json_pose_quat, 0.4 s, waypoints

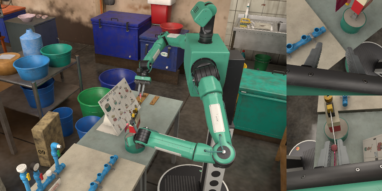R 429 -122 342, 13 67 -73, 98 -20 0, 14. L 444 344 305, 30 -64 -70, -91 -42 -1, 50. Base. Camera 337 1480 1277, 4 -86 -51, -100 -5 0
{"right": {"position": [0.429, -0.122, 0.342], "rotation": [0.233, -0.720, -0.590, -0.281], "gripper": 0.014}, "left": {"position": [0.444, 0.344, 0.305], "rotation": [0.204, 0.777, -0.497, 0.326], "gripper": 0.050}, "base": [0.000, 0.000, 0.000]}

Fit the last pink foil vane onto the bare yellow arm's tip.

{"right": {"position": [0.429, -0.122, 0.334], "gripper": 0.012}}
